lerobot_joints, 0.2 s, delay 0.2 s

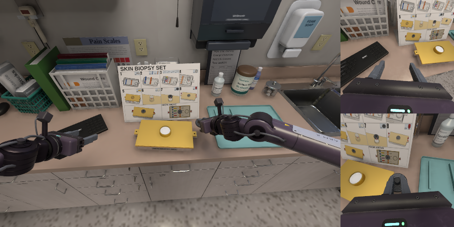R joints 59 65 -78 117 -27 -36 -84, 570 -176 117, 73 22 -64, 29 -96 -1, 16. L joints 5 117 -33 137 -4 -16 -76, 467 296 179, 73 -22 -64, -28 -96 0, 69. Torso joints 822. Base. Head -3 46. Camera 135 -4 624, 69 -4 -72, -5 -100 0
{"right_j1.pos": 59.3, "right_j2.pos": 64.8, "right_j3.pos": -78.0, "right_j4.pos": 116.9, "right_j5.pos": -27.5, "right_j6.pos": -36.4, "right_j7.pos": -83.8, "right_grip.pos": 15, "left_j1.pos": 4.8, "left_j2.pos": 116.5, "left_j3.pos": -32.9, "left_j4.pos": 137.0, "left_j5.pos": -4.5, "left_j6.pos": -16.3, "left_j7.pos": -75.9, "left_grip.pos": 63, "t1.pos": 822.3, "forward.pos": 0.0, "left.pos": 0.0, "turn_left.pos": 0.0, "pan.pos": -3.1, "tilt.pos": 45.9}

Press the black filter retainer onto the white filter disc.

{"right_j1.pos": 60.0, "right_j2.pos": 48.2, "right_j3.pos": -77.0, "right_j4.pos": 114.6, "right_j5.pos": -35.4, "right_j6.pos": -49.5, "right_j7.pos": -76.4, "right_grip.pos": 0, "left_j1.pos": 4.9, "left_j2.pos": 116.6, "left_j3.pos": -33.1, "left_j4.pos": 137.0, "left_j5.pos": -4.4, "left_j6.pos": -16.3, "left_j7.pos": -75.9, "left_grip.pos": 63, "t1.pos": 822.3, "forward.pos": 0.0, "left.pos": 0.2, "turn_left.pos": 0.0, "pan.pos": -3.2, "tilt.pos": 45.9}
